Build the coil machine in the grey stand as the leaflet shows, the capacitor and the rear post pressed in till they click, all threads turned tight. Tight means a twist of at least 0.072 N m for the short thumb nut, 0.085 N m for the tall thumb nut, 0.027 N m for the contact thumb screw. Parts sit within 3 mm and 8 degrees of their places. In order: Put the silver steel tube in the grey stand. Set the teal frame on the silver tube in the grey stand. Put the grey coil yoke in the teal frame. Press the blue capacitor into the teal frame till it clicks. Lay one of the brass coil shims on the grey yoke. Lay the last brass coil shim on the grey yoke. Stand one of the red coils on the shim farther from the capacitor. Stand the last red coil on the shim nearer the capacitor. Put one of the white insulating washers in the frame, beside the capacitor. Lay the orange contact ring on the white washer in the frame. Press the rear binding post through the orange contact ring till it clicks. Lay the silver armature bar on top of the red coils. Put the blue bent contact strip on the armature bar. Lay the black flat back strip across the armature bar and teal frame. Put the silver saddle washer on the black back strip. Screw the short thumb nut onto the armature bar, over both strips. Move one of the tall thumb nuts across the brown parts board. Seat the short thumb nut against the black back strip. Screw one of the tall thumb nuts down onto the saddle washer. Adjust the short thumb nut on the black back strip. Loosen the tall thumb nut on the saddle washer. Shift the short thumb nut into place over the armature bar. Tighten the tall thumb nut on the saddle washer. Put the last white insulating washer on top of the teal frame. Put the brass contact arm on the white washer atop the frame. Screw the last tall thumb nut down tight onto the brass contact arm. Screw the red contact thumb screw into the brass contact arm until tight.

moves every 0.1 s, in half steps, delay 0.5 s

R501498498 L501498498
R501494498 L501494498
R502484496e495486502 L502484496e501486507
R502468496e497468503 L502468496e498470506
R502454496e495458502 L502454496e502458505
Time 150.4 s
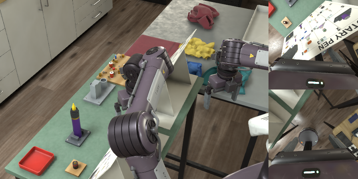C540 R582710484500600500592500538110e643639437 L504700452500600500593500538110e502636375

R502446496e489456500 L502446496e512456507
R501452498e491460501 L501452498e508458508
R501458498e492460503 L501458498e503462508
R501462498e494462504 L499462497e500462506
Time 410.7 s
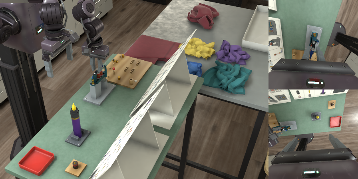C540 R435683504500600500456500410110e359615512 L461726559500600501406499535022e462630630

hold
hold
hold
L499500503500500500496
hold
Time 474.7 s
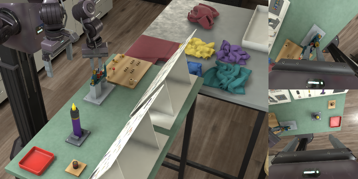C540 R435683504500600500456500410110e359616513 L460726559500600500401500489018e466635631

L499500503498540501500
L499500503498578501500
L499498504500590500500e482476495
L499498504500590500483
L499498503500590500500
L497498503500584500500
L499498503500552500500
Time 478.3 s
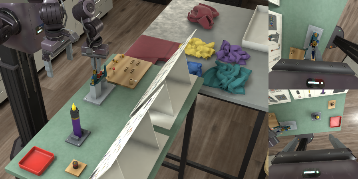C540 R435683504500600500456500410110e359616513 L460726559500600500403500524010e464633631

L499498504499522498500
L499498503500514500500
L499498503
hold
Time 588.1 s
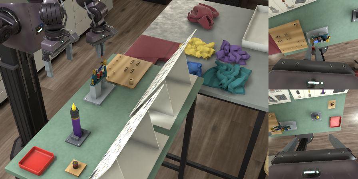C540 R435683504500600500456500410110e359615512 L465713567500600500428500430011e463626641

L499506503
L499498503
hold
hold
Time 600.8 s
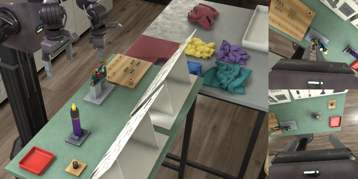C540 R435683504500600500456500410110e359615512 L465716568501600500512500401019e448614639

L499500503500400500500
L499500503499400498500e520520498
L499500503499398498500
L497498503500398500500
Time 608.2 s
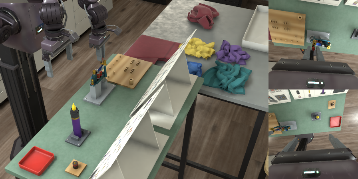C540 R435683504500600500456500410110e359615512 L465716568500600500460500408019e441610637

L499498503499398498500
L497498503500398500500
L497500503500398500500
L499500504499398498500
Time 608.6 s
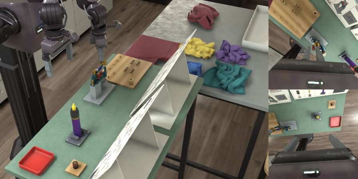C540 R435683504500600500456500410110e360615512 L465716568501600500531500405019e448613639

L499500504499400498500
L499498503500398500500
L499498503500398500500
L497500503499398498500e518520498
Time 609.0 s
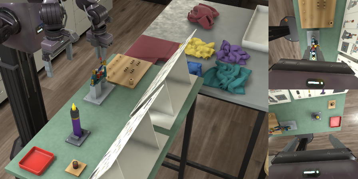C540 R435683504500600500456500410110e359615512 L465716568500600501589500455019e455618640

L497500503499398498500
L497500503500398500500
L499500503500398500500e505510496
L501498502500398500500
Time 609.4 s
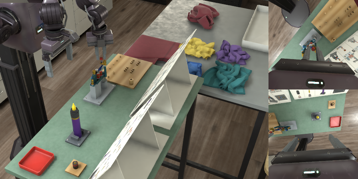C540 R435683504500600500456500410110e359615512 L465716568500600501595500531019e461624641

L499498503499398498500e499498498
L499500503499398498500
L497498503500400500500e501502497
L499500504500398500500e499502498
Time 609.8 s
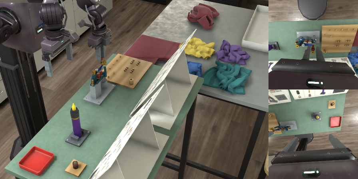C540 R435683504500600500456500410110e359615512 L465716568499600501545500589019e465629641

L499498504500398500500e499500498
L499500503500398500500e501502497
L499500503499398498500e499500496
L499500503499398498500e501502497
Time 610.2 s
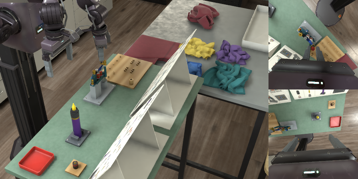C540 R435683504500600500456500410110e359615512 L465716568500600500469500595019e466629641

L499498503500398500500e499502498
L499498503500398500489e499502498
L499498503500398500500
L499498503500406500500e514518498
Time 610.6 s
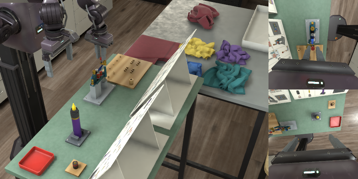C540 R435683504500600500456500410110e359615512 L465716568499600500411500545019e466629642

L499500504500442500500
L499500504499480498500
hold
L499500503500500500500
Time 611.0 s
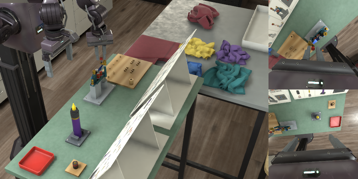C540 R435683504500600500456500410110e359615512 L465716568500600500405500469019e466629642

hold
hold
hold
L499500503500544500500
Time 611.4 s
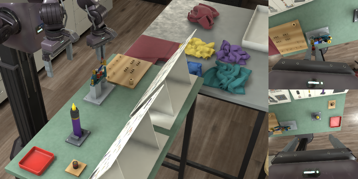C540 R435683504500600500456500410110e359615512 L465716568501600500429500430011e468631642

L499500503498588501500e487482500
L499500503498600501500
L497500503500602500500
L499500503500602500500e479480494
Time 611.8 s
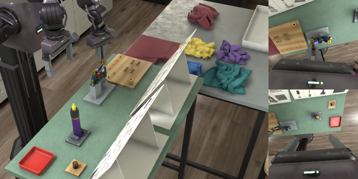C540 R435683504500600500456500410110e359615512 L465716568500600500429500430011e468631641

L499500503500602500500
L497500505500602500500
L497498503500602500500e477478493
L499500503500602500500
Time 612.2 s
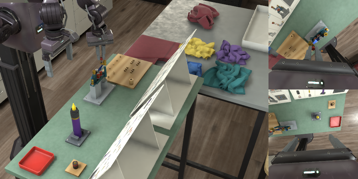C540 R435683504500600500456500410110e359615512 L465716568500600499401500484011e465628642

L499500504500602500500
L499498504500602500500e474480489
L499498503500602500500
L499498503500602500500
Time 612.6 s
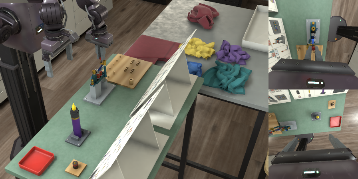C540 R435683504500600500456500410110e359615512 L465716568500600499419500559011e461624642

L499498504500602500500e469482489
L499498504500602500500
L499498504501602502500e487494492
L499498503501602502500e503502495
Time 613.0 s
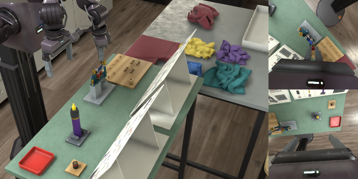C540 R435683504500600500456500410110e359615512 L465716568499600500485500599011e455618641

L499498504500602500500
L499498504498602501500e497500497
L499498504500602500500e508506498
L499498503500602500500e507506496
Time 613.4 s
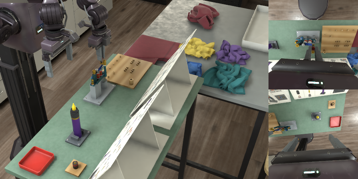C540 R435683504500600500456500410110e359615512 L465716568500600501560500580011e449614639

L499498503500602500500e503502495
L499498503501602502500e501502497
L499498503501602502500e499502498
L499498503500602500500e499502498
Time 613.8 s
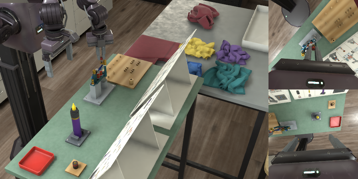C540 R435683504500600500456500410110e360615512 L465717568500600501599500515011e448613639

L499498503500602500500e501502497
L499498503501602502500e506502498
L499498503501602502510
L499498503500602500508
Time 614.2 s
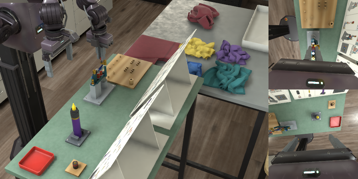C540 R435683504500600500456500410110e359615512 L465717568501600501580500440011e448614639

L499498503500594500500
L499498503500558500500
L499498503500520500500
hold
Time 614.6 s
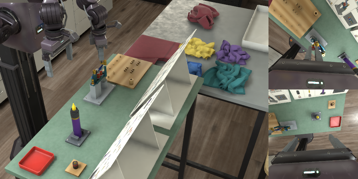C540 R435683504500600500456500410110e359615512 L465717568501600500524500403011e448614639

hold
hold
hold
L497498503500456500500
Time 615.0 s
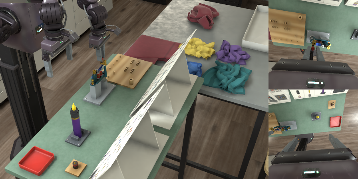C540 R435683504500600500456500410110e359615512 L465716568501600500460500408019e444611638

L497498503500412500500
L499500504498398501500
L501500504499398498500
L499498504499398498500
L497498503500400500500
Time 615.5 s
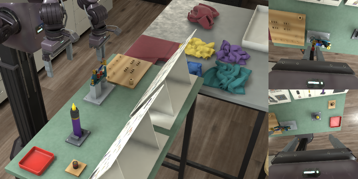C540 R435683504500600500456500410110e360615512 L465716568501600500460500408019e443611638

L499500503500398500500
L499500503499398498500
L499498503499398498500
L499498503500398500500
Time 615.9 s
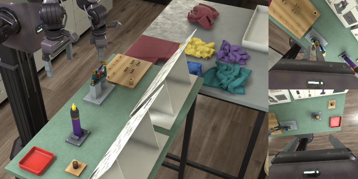C540 R435683504500600500456500410110e359615512 L465716568501600500531500405019e450615639

L497500503500398500500
L499500503499398498500e518522498
L499498503499400498500
L499498504500398500500
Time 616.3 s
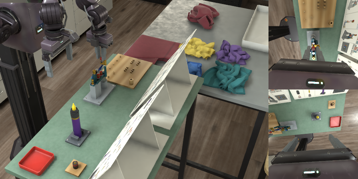C540 R435683504500600500456500410110e359615512 L465716568501600501589500455019e457619640

L497500505500398500500
L499500503499398498500e510510497
L499498503499398498500e501502497
L497498503500398500500e499500498
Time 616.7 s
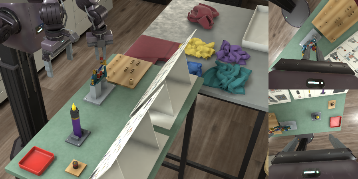C540 R435683504500600500456500410110e359615512 L465717568500600501595500531019e462625641

L497500503500398500500e501502497
L499500503500398500500e499500498
L499500503500398500500e502504499
L501498504499398498500e500502500
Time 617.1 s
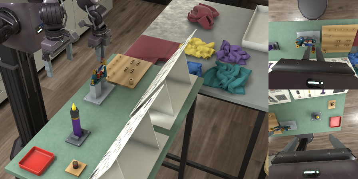C540 R435683504500600500456500410110e359615512 L465716568499600501545500589019e466629641

L499498503499398498500e502502499
L499498503500398500500e499500498
L499500503500398500500e501502497
L499500503500398500500e499502498
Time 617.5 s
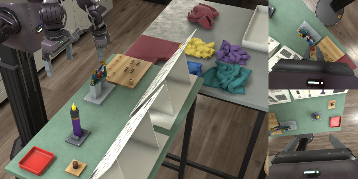C540 R435683504500600500456500410110e359615512 L465717568499600500469500595019e466629641

L499498504500398500500e501502497
L499498504499398498489e503506497
L499498503499398498500e501502497
L497500503500406500500
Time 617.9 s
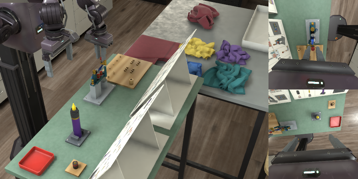C540 R435683504500600500456500410110e359615512 L465716568499600500411500545019e466629642

L499498503500442500500
L499500503498480501500
hold
L499500503500500500500
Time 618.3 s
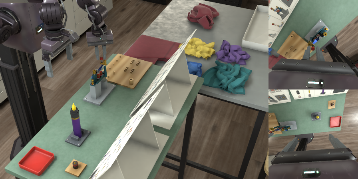C540 R435683504500600500456500410110e359615512 L465716568500600499405500468019e466629642

hold
hold
L499500503500544500500e489486497
L499500503500588500500
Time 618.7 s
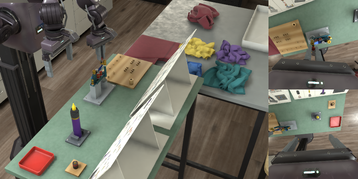C540 R435683504500600500456500410110e359615512 L465716568500600499429500430011e467631642

L497500503500602500500
L497500503500602500500e480480498
L499498503500602500500
L499498503500602500500
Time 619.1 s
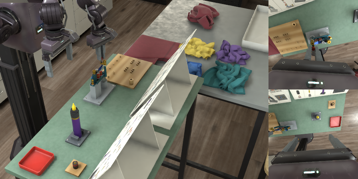C540 R435683504500600500456500410110e359615512 L465716568500600500429500430011e467631642

L499498503501602502500e477478495
L499498504501602502500
L499498504500602500500
L497498505500602500500e474478491
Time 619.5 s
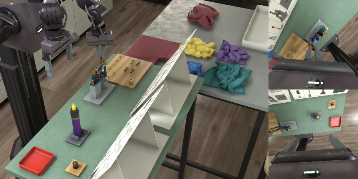C540 R435683504500600500456500410110e359615512 L465716568500600499400500494011e463626642

L499498503500602500500
L499498503500602500500
L499498503500602500500e470482491
L499498504500602500500
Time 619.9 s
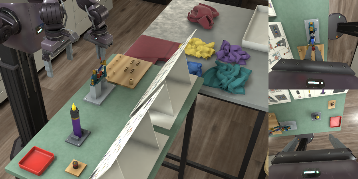C540 R435683504500600500456500410110e359615512 L465716568499600500426499567011e458621641

L499498504501602502500e485492492
L499498504501602502500e501502496
L499498503500602500500e505504496
L499498503500602500500e501502496
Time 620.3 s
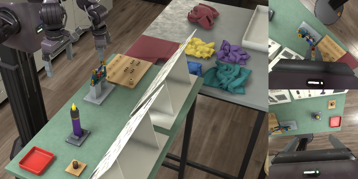C540 R435683504500600500456500410110e359615512 L465716568499600500495500600011e452616640

L499498503500602500500e499502496
L499498503500602500500e499500496
L499498503500602500500e499500496
L499498503500602500500e499500498
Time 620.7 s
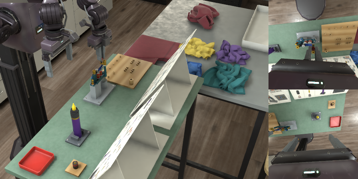C540 R435683504500600500456500410110e359615512 L465717568499600501567500574011e449614639

L499498504501602502500e504504499
L499498503501602502500
L499498503498602501500e499500496
L499498503500602500500e508504500
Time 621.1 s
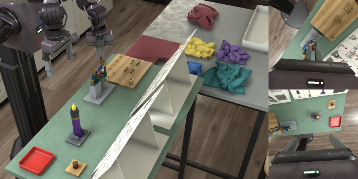C540 R435683504500600500456500410110e359615512 L465717568500600501600500505011e448614639

L499498503500602500500e508506500
L499498503500602500509e499500496
L499498503501602502500
L499498503501594502500
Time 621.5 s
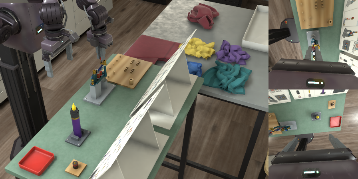C540 R435683504500600500456500410110e359615512 L465717568500600501574500433011e447613639

L499498504500558500500
L499498504500520500500
hold
hold
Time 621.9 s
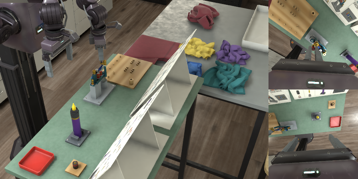C540 R435683504500600500456500410110e359615512 L465717568501600500505500400011e448613639

hold
hold
hold
L497500503499454498500
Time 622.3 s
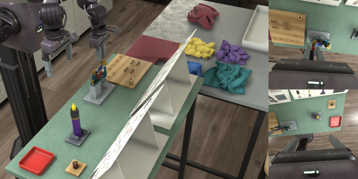C540 R435683504500600500456500410110e359615512 L465716568501600500460500408020e445611638

L499500503499408498500
L501500504500392500500
L501498504500390500500
L497498503500392500500
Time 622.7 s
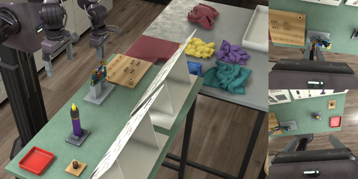C540 R435683504500600500456500410110e360615512 L465716568500600500460500408020e445612638

L497500503499392498500
L499500503499392498500
L499498503499392498500
L499498503500392500500
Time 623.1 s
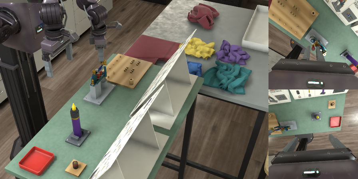C540 R435683504500600500456500410110e359615512 L465717568501600500525500403020e449614639

L497500503500390500500e523524499
L499500503499390498500
L499498503499392498500
L497500505499392498500
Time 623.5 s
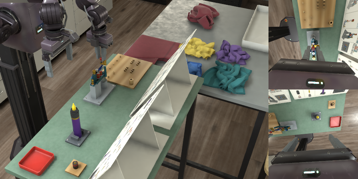C540 R435683504500600500456500410110e359615512 L465717568501600501589500454020e456619640

L497500505500392500500e518522498
L499500503500392500500e505506496
L499498503500392500500e503506497
L497498503499392498500e499502498
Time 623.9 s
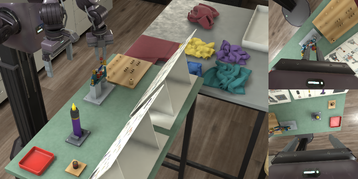C540 R435683504500600500456500410110e359615512 L465717568500600501593500536020e462625641

L499500503499390498500e499502498
L499500503500390500500e499500498
L499500503500390500500e504504499
L499498504500392500500e502502499
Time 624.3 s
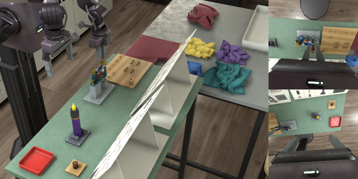C540 R435683504500600500456500410110e359615512 L465717568499600501546500589020e465628641

L499498503500392500489e502504499
L499498503499392498500e499502498
L499500503499398498500
L499500503500438500500
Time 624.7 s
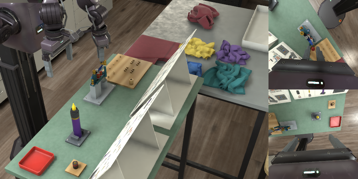C540 R435683504500600500456500410110e359615512 L465717568499600500455500589020e466629641

L499500504500478500500
hold
hold
L499498504500502500497
